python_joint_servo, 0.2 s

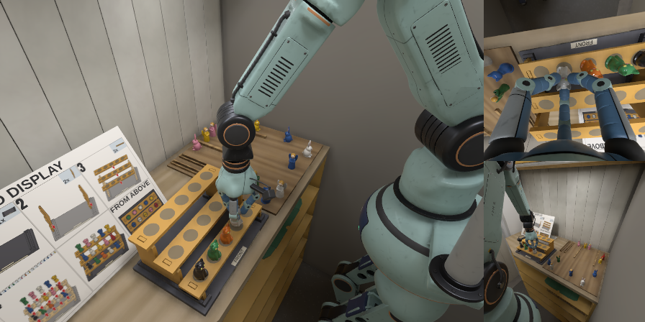R joints -32 28 115 -5 33 -15, 369 236 112, 0 0 -100, 63 78 0, 15, tips 0 -15 146, 12 7 146, -14 9 146. Torso joints 309. Base. Camera 118 630 643, 40 -67 -62, -86 -51 0
arm.servo_j([-0.557, 0.482, 2.011, -0.087, 0.574, -0.263])
arm.gripper.move(0.015)
arm.move_thumb(0.000, -0.015, 0.146)
arm.move_index(0.012, 0.007, 0.146)
arm.move_middle(-0.014, 0.009, 0.146)
torso.move(0.309)
base.move(0.000, 0.000, 0.000)

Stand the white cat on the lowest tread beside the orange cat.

arm.servo_j([-0.569, 0.489, 2.013, -0.134, 0.564, -0.233])
arm.gripper.move(0.000)
arm.move_thumb(0.000, -0.005, 0.141)
arm.move_index(0.001, 0.001, 0.140)
arm.move_middle(-0.001, 0.000, 0.139)
